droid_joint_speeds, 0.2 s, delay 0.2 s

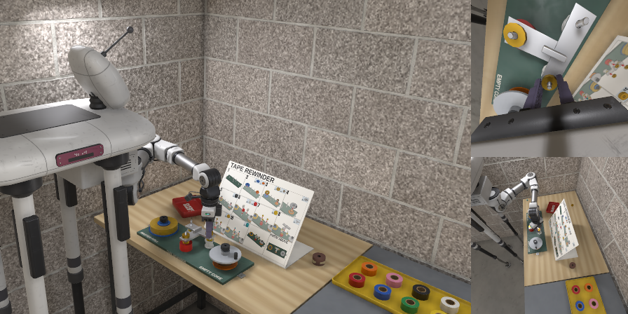R joints -44 94 91 140 88 86 134, 519 -140 80, 0 -1 -100, 78 63 0, 28. Torso joints 640. Base. Camera -571 -1256 996, 69 63 -36, 68 -73 3

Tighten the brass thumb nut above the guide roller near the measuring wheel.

[0.00, 0.00, 0.00, 0.00, 0.00, 0.00, 0.01, 0.62, 0.000, 0.000, 0.000, 0.00]
